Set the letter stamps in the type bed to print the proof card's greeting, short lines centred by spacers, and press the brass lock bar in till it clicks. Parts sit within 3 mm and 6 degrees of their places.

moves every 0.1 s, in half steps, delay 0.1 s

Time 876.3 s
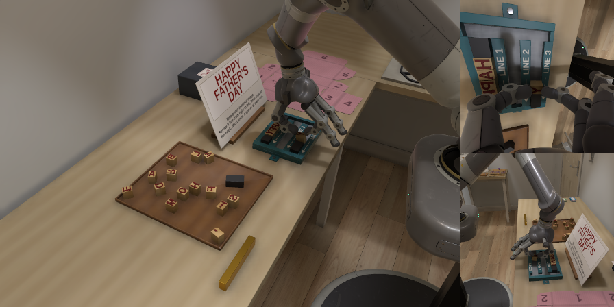C539 R550662475522597488584475452017t500478658i530605671m500518660r470605671e544537404

R499502502505500506500
R503502499505500510500
R503502497507500513500
R503504497507500513500
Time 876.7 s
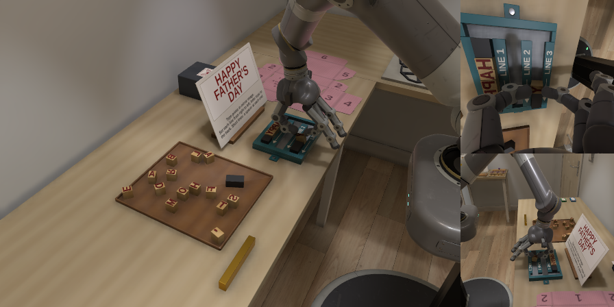C539 R550662475516598492586482452017t500478658i530605671m500518660r470605671e546534403

R503506497507500513500
R504508495507500513500
R504506495507500511500
R502504494506500508500
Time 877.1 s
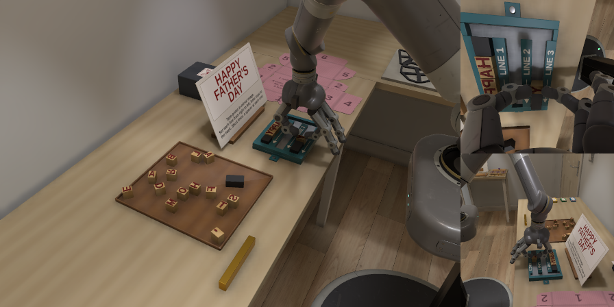C539 R551664474507600497587493451017t500478658i530605671m500518660r470605671e550530402

R499504496
hold
hold
Rt500502500m500497499
R500498500t500501500m500499500
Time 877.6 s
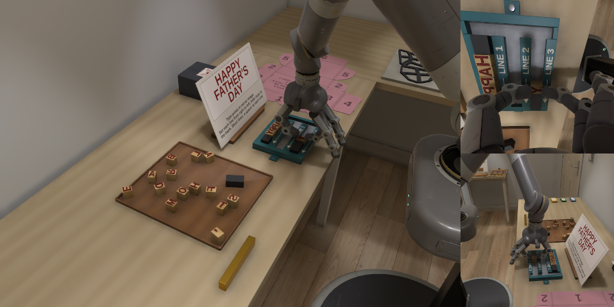C539 R551664474505600498587495451017t500478658i530605671m500518660r470605671e551529402

Rt500499500m500501500
R500498500t500497500m500502500
R500488500m500503500
R500474500t500498500i500508495m500503500r500508495
